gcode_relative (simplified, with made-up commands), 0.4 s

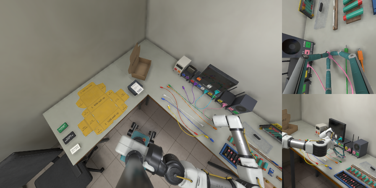R 560 -610 43, 38 -57 -73, -42 60 -68, 10, tips 0 -8 198, 13 4 200, -12 4 200. Base. Camera 162 13 929, 34 16 -93, 42 -91 -1

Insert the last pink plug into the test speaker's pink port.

G91 G1 X24.6 Y-20.5 Z0.4 A1.1 B-0.4 C15.9 S0.5
M100 (thumb) 0.0 0.6 -0.2
M100 (index) -2.8 0.9 -1.0
M100 (middle) 2.1 1.4 0.1
